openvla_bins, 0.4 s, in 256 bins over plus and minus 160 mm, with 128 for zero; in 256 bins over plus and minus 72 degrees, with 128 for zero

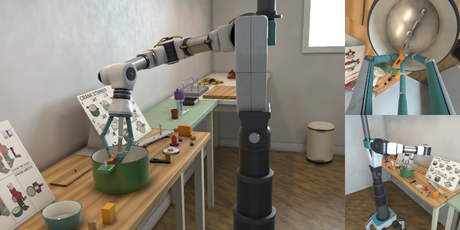R -187 149 1227, -6 99 -9, 96 3 -28, 9, tips 0 -18 199, 6 4 198, -6 4 198. Base. Camera 542, -4 -97 -24

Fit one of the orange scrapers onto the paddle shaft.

128 131 130 127 124 131 10 128 128 128 128 128 128 128 128 128 128 128 128
